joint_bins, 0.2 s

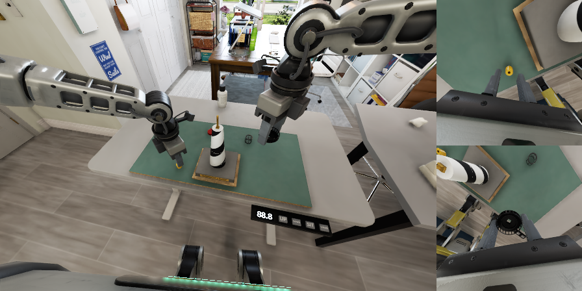R joints 115 34 -106 111 -72 81 27, 390 -107 211, 0 0 -100, 72 -70 0, 49. L joints 102 40 -122 110 -89 64 18, 403 167 59, 0 0 -100, -76 -64 0, 34. Torso joints 334. Base. Head 4 49. Camera 118 5 470, 65 4 -75, 7 -100 0

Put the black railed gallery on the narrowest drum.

138 105 135 106 145 136 136 106 128 128 128 128 129 128 128 80 127 128 128 128 128 128
